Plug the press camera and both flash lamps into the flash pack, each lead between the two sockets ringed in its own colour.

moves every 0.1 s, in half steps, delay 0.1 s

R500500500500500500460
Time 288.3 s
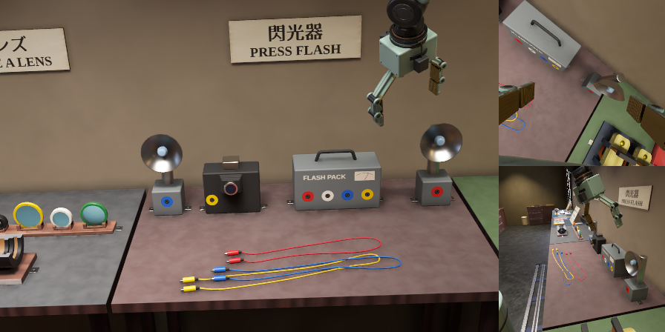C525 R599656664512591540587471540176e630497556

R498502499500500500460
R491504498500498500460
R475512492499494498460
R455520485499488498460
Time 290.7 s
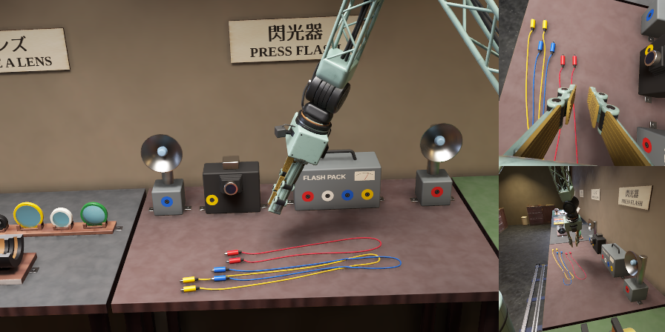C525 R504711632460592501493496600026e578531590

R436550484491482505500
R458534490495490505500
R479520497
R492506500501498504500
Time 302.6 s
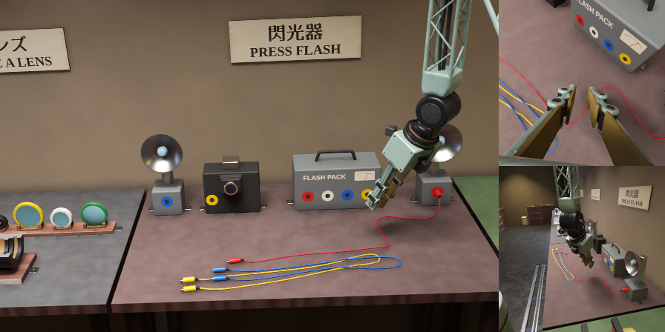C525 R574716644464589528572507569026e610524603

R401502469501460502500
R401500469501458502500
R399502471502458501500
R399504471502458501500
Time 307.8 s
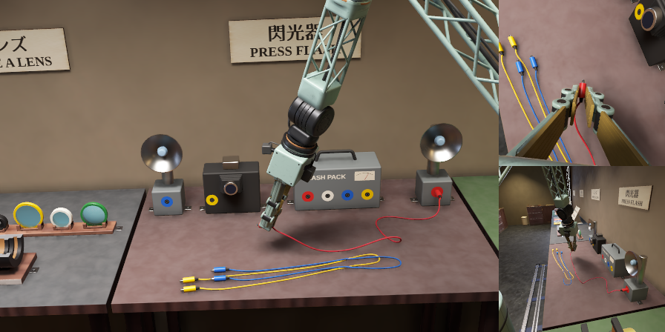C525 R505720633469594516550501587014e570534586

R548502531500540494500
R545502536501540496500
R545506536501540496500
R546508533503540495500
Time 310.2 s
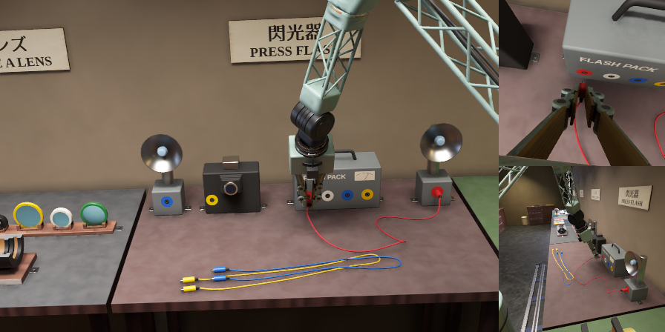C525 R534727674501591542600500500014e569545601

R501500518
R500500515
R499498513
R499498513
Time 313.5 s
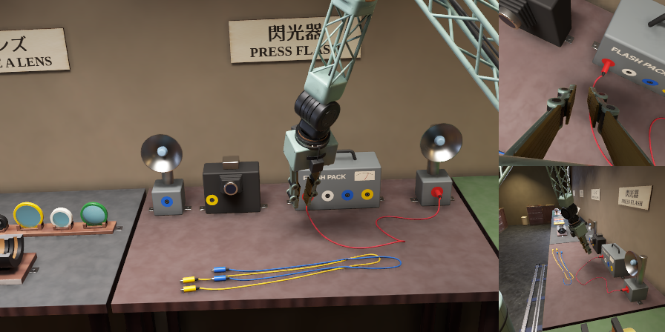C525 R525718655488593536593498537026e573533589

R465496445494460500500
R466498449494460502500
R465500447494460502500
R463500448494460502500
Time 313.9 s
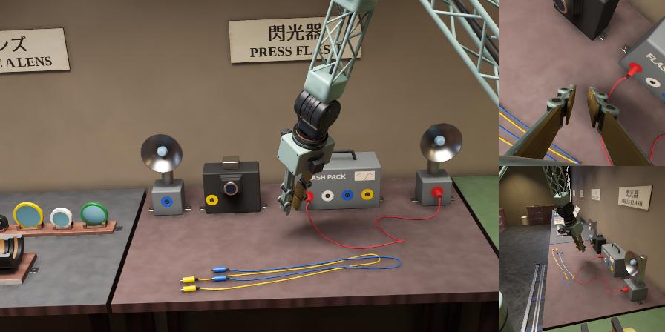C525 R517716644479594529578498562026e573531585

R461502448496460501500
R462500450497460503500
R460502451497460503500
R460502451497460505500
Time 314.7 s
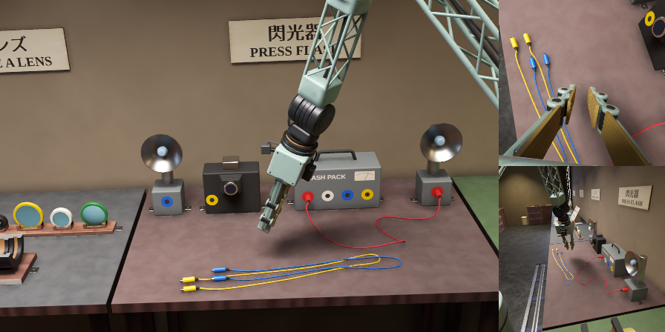C525 R500717622465593511530500595026e569531581

R457508454500462508500
R455512456500462508500
R451514457500464508500
R450518460500468506500
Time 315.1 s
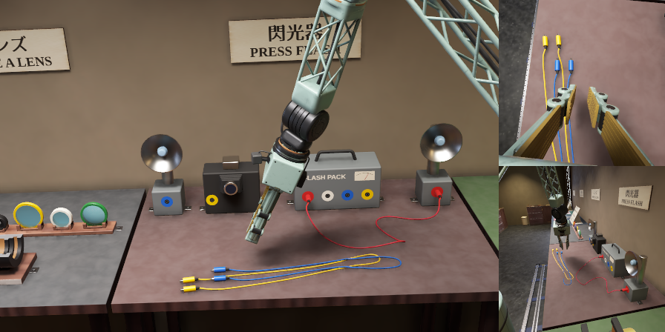C525 R489720611459591501500499600026e564535581

R461520471499480504500
R477516485497490503500
R491508498
R498502501499500502500
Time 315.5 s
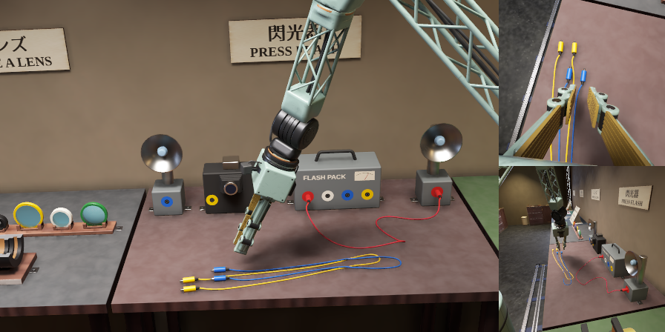C525 R485723608458591497493500600026e560538582

R499498498
hold
hold
hold
R496504501500500500494
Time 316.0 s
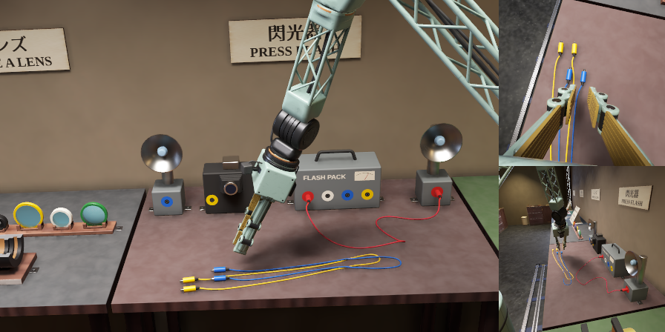C525 R485722608457590497493500600026e560538582

R488510501
R473522501
R461534500
R455544502
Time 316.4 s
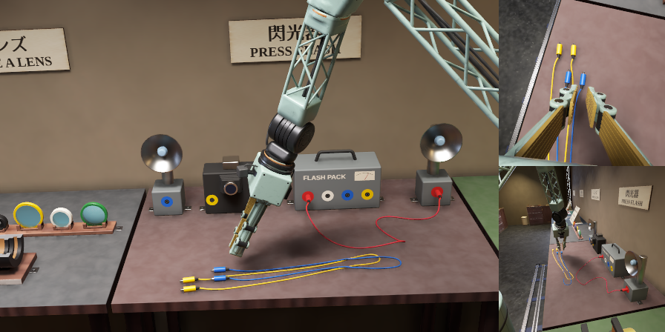C525 R480727608458591497493500600020e556543582

R459546501
R471542499501502502500
R484534500
R492520502
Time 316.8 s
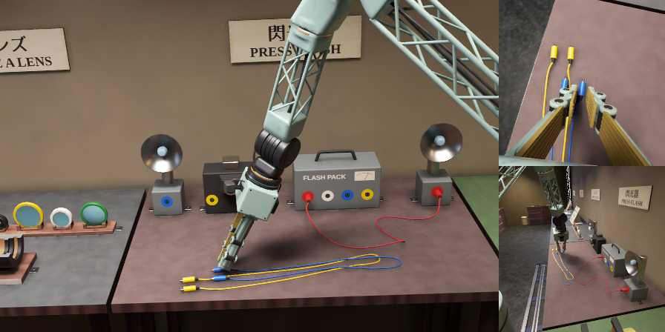C525 R474736608458591497494500600020e548551584

R496512501
R498506501
R498504501
hold
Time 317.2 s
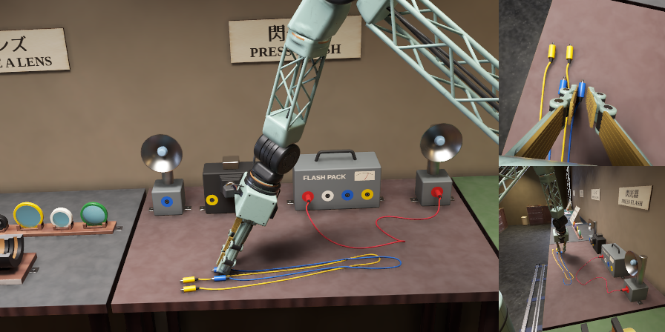C525 R473738608457590497494500600020e547553585

hold
hold
R500502500500500500490
hold
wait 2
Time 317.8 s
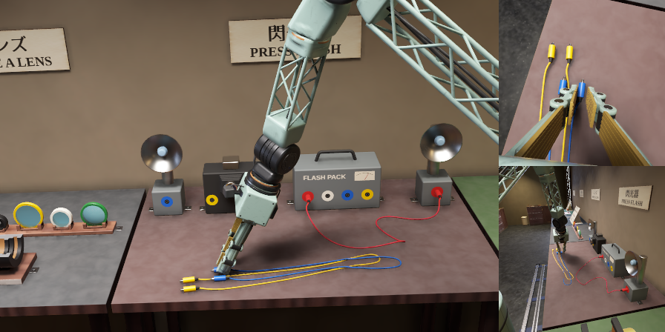C525 R473738608457590498494500600014e547553585

hold
R498502501500500500494
hold
R500502500500500500504
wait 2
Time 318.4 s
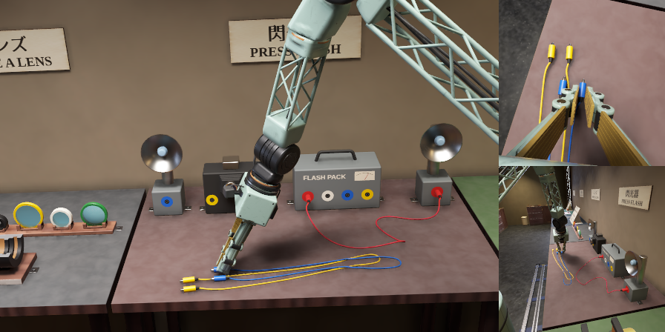C525 R473738608457590498494500600014e547553585

hold
hold
R500496500
R501486502
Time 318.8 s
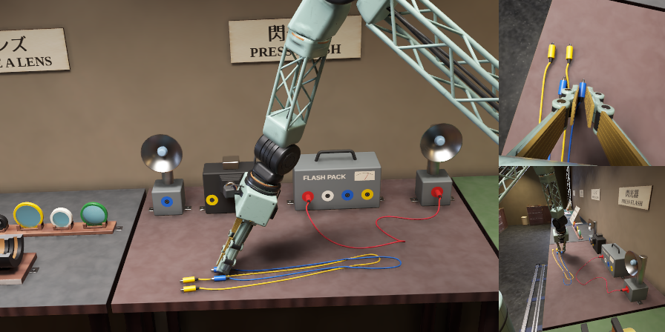C525 R473738608457590498494500600014e547552585

R509462504500502500500
R523444508502508499500
R548440516499518496500
R571448525495530491500
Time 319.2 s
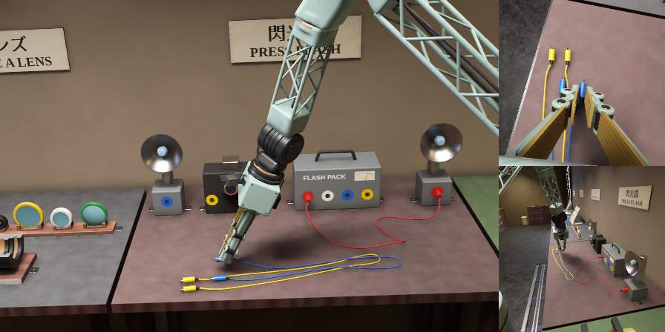C525 R478727610458591501501499600014e554544582

R583462532495536489500
R585474531497538488500
R585486533499538488500
R585490531499538488500
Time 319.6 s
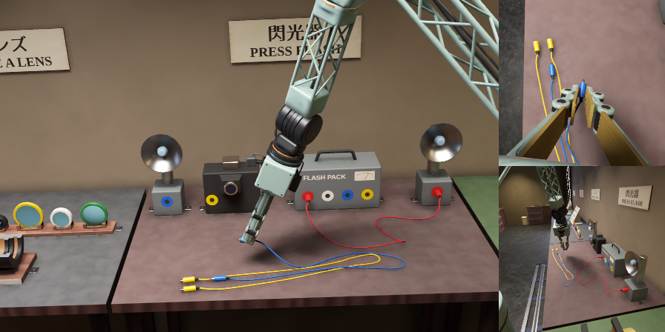C525 R495720618464593508528502596014e565534581

R585494533499540488500
R588498535499540488500
R584502536501540489500
R584504536502540491500
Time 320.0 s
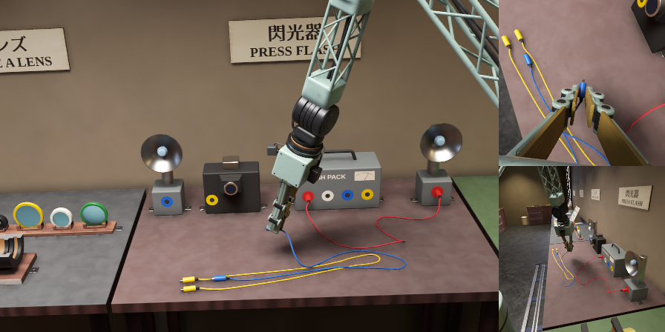C525 R514718627474595517557501582014e572530581

R582506536502540493500
R583508538502540493500
R585512538504540493500
R574504546507540496500
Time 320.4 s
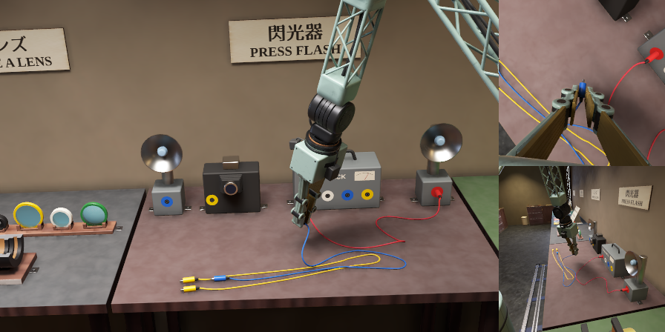C525 R529718635482595523575498566014e577528584

R581514540508542498500
R585518539507538496500
R564502560511542501500
R579520547506544500500
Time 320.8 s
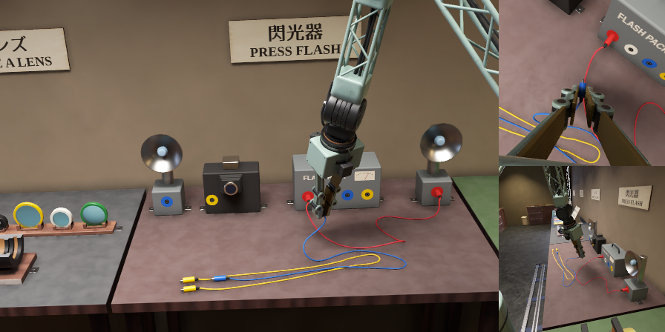C525 R545720645489594531591497540014e581529589

R570516554508540500500
R564518560511540501500
R561522566511538503500
R554524572511536503500
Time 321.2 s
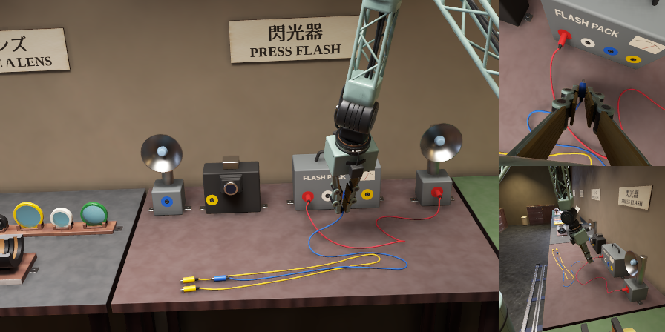C525 R558723657497593538599498513014e584532598

R537524571511526503500
R520522561509516502500
R509512541
R500504523
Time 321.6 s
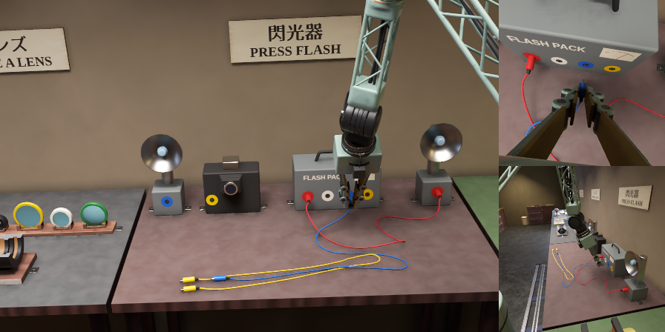C525 R564727670500591542600500500014e585538606

R498500509502500499500
hold
hold
hold
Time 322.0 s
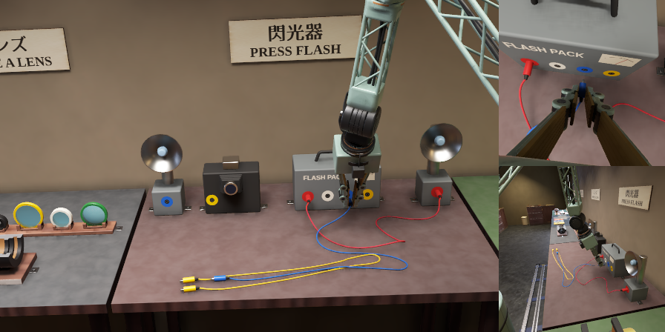C525 R564727671500590543600500500014e585538606

R500500508500500500490
R500500516
R501500520
R501500518
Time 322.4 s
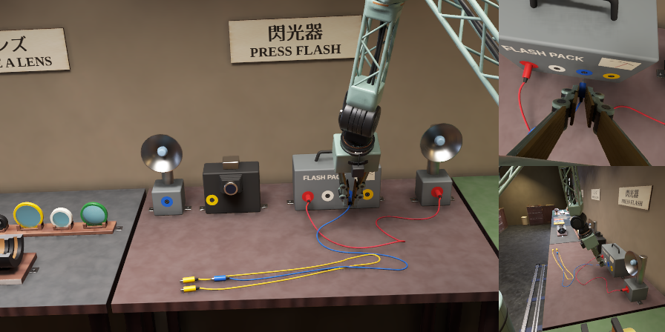C525 R564727673500590543600500499014e585539607

R500498516
R500498515
R499500513
R499500513
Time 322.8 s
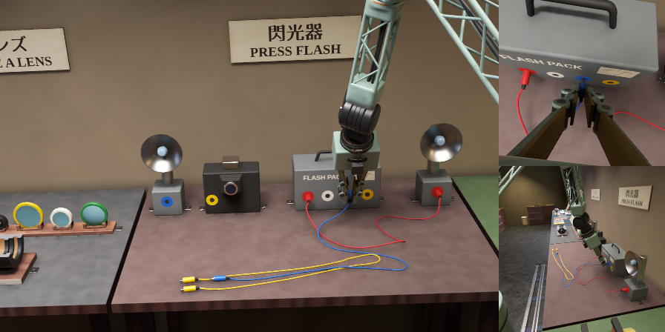C525 R564727677500590543600500500014e586539608

R500500515
R500498516
R499500519504500501500
R499500521
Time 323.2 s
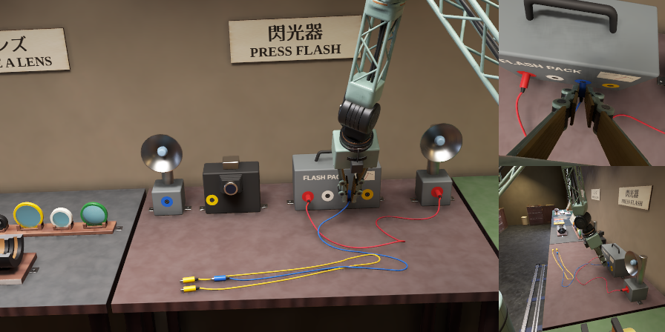C525 R564727679500591542600500500014e587540609

R500500516
hold
hold
R499498511
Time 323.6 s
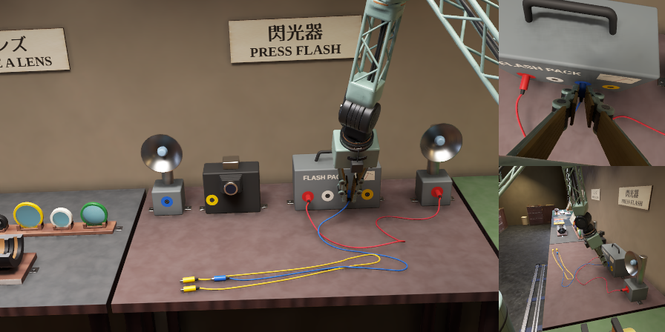C525 R564727679500591542600501500014e587540610

R500498506504500499500
R501498502
R500498500502500499500
hold
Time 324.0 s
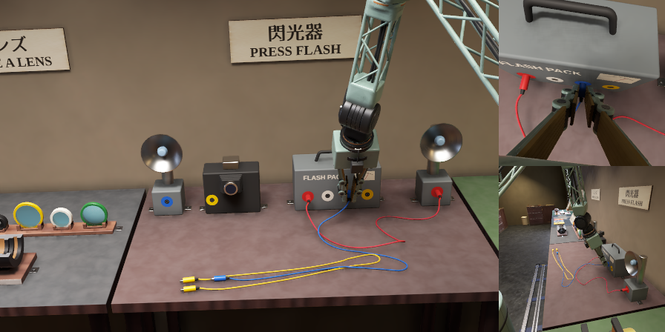C525 R564727678500590543600501500014e587540609

R502500499499502498510
R501500498500502500509
hold
hold
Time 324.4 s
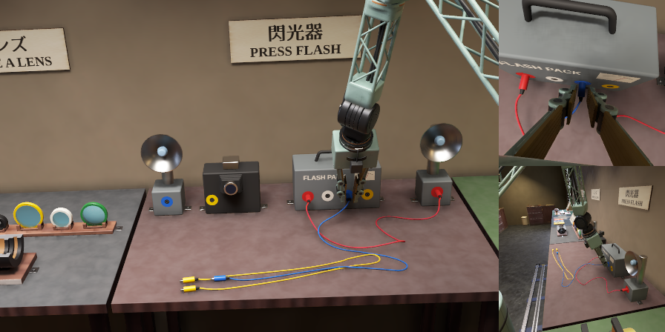C525 R564727678500591542600500499023e587540609

hold
hold
R498496494
R498488484500498500500
R489474459500494500500
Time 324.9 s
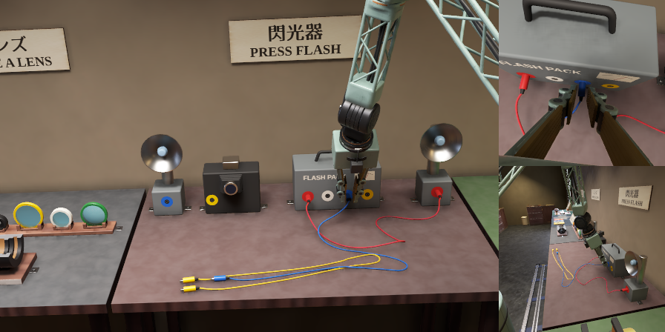C525 R564727677500591543600500499023e587539608

R477464438499488498503
R458466426495478497500
R441476427493468496500
R434486433491464496500
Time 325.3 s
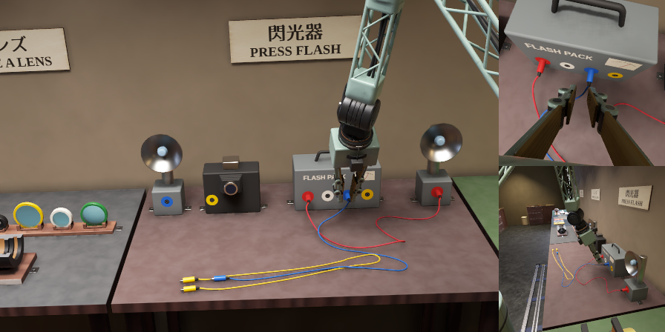C525 R556719663495591541599498515026e585531597

R431490436491462496500
R431492442491460498500
R429494444491460498500
R429494444492460500500
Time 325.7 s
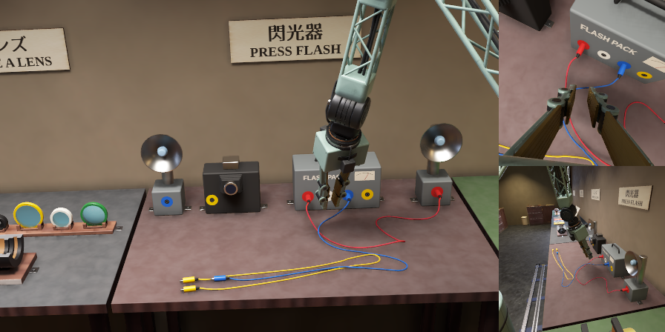C525 R543718651489593535592496538026e581529589

R426494447492460500500
R426494447492460502500
R425494450494460502500
R423496450494460502500
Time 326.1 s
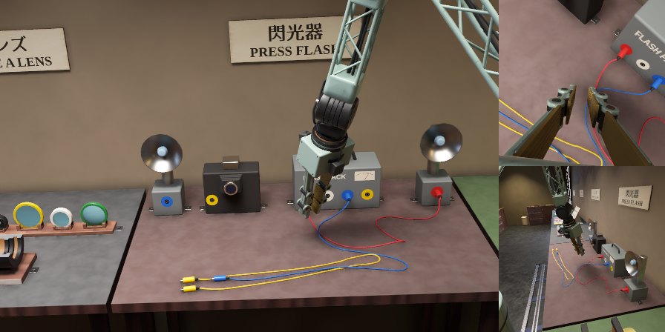C525 R528717639481594527578497563026e577528584

R421494451495460503500
R421494453495458503500
R421494453495458505500
R419496453495460505500
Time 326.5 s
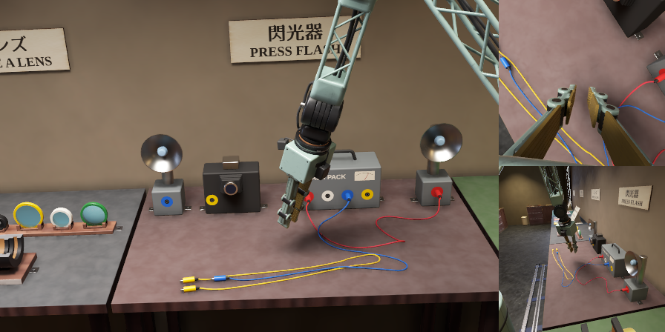C525 R513717628475595519556499583026e571529580

R418496456498460507500
R417498454498458509500
R417498454498460509500
R416500456498460509500
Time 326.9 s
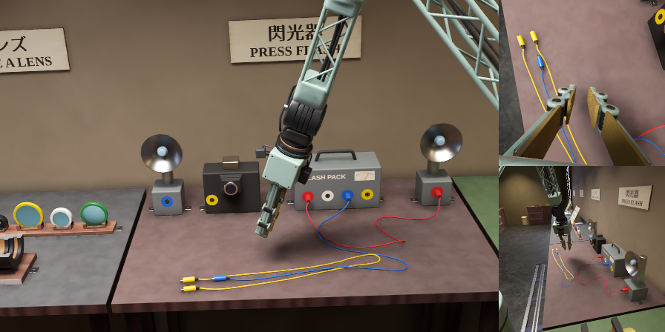C525 R497717617468594510530500595026e565532577

R420504455498460509500
R418506456499460511500
R415506454499460513500
R416512456501466510500
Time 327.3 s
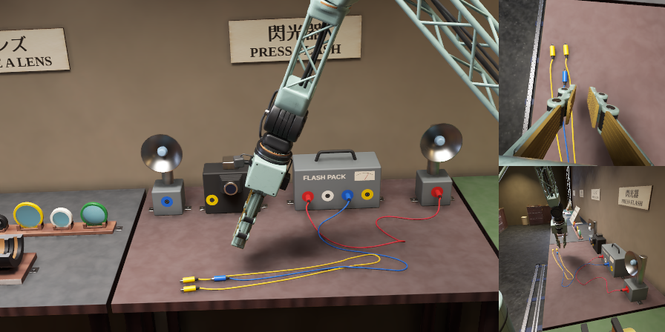C525 R480719607462593500501501600026e558537576

R422516463501474510500
R443514474500484508500
R468510488
R485504498499498504500
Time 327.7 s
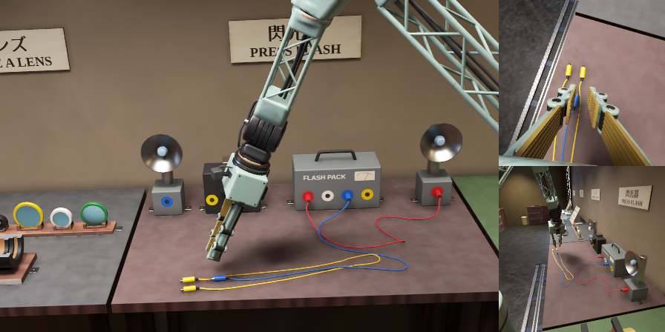C525 R467722599459591494485499599026e551543574

hold
R499500502
hold
hold
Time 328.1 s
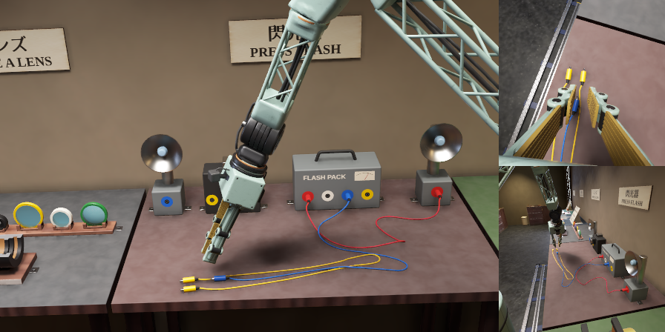C525 R465722599458590494484499599026e551543575

R494504500
R485512498
R466530497
R451544494
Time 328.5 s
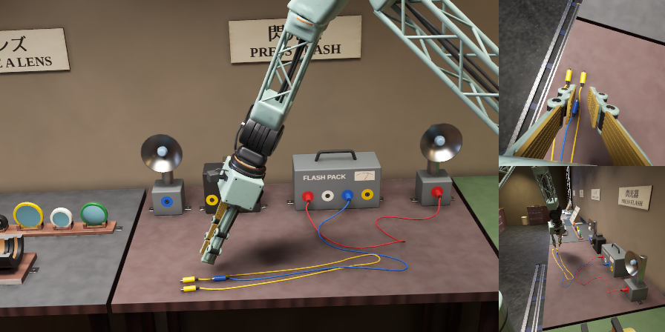C525 R462725599458590494485500599026e548546575

R451550494500500500500
R465548495
R479538497
R487526499
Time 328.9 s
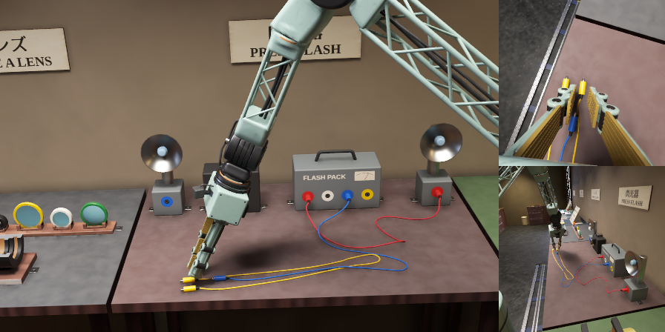C525 R455735598459591493484500599026e539556576

R494514502
R498508501
hold
hold
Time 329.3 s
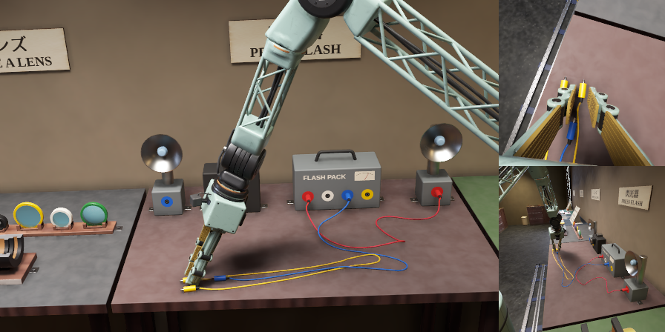C525 R454738598458590494485500599026e538557576

hold
R500502500500500500490
R500502500500500500490
R500502500500500500490
hold
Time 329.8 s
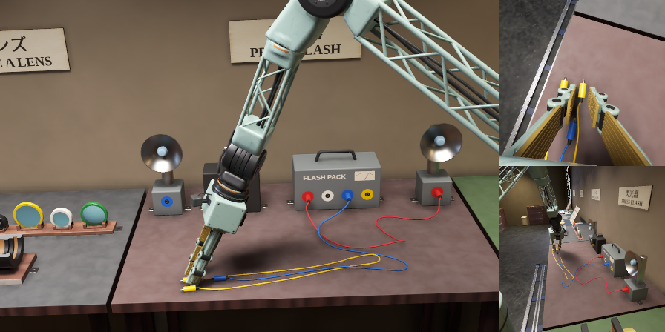C525 R454738597458590493485500599020e538557576

R499500502500500500492
hold
hold
hold
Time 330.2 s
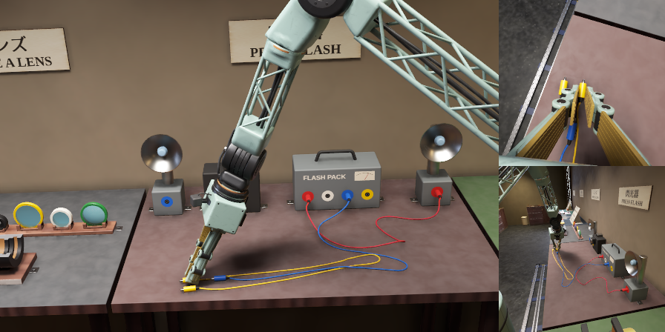C525 R453738598458590493485500599014e538557576

hold
R500500500500500500504
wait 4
R500494500
R502486499
R513464503500502500500
R527448509500506500500
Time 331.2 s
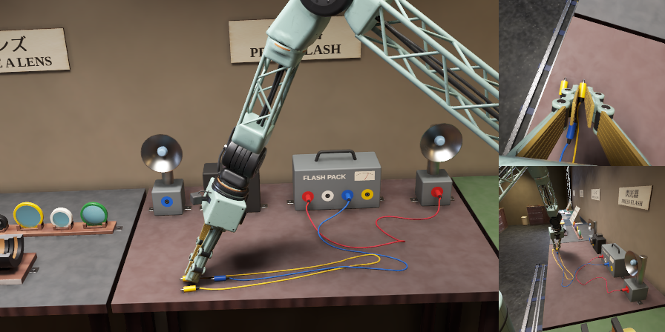C525 R454734598457590494485500599014e540554576

R557442520499516496500
R584452529500524492500
R600462535499532490500
R607474538499536488500
